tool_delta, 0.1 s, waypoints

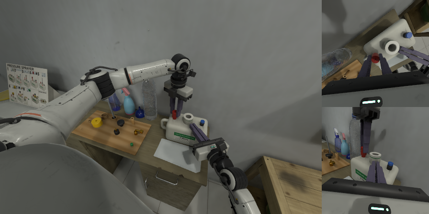R 158 451 386, -26 16 95, 97 0 26, 3. L 76 423 458, 1 100 1, 71 0 -71, 29. Base. Head 36 40. Camera 594, 0 64 77, 100 0 0

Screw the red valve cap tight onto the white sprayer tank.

R489499501500497500503 L501499501500499553471 B500500500 E499500
